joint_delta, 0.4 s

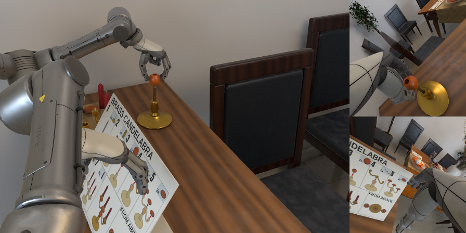R joints 68 57 -47 129 -122 98 -104, 511 -136 289, 1 0 -100, 100 0 1, 104, tips 9 -10 133, 25 112 135, 7 113 135, -11 113 131. L joints 36 45 -4 80 43 -77 3, 740 515 182, 2 2 -100, -100 5 -1, 35, tips 15 -26 134, 26 -77 135, 7 -77 135, -11 -46 60. Torso joints 768. Base. Camera 481 -720 806, 22 82 -53, 97 -25 2

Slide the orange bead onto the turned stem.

L494495498495496511497485t499489497i499506499m500506498r500501501 B500500500
